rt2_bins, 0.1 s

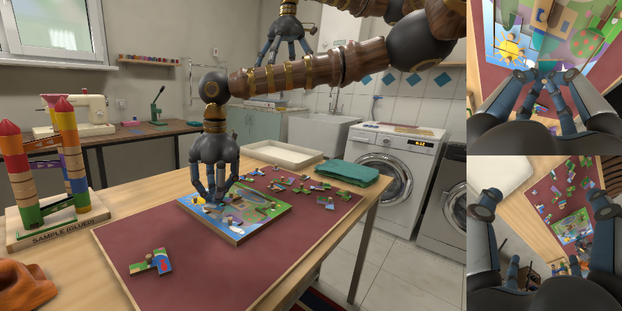R 599 -399 440, 0 0 -100, 0 100 0, 195, tips 0 -110 179, 109 0 179, 0 109 179, -109 0 179. L 604 11 93, 0 1 -100, -61 -79 0, 7, tips 0 14 178, 13 0 179, 0 -13 179, -14 0 179. Camera 261 460 388, 51 -80 -30, -84 -54 3

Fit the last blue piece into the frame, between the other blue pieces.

0 128 128 128 128 128 128 0 128 128 128 128 128 128 128 128 128 128 128 128 129 122 125 128 129 109 255 128 128 128 128 128 128 128 128 128 128 128 128
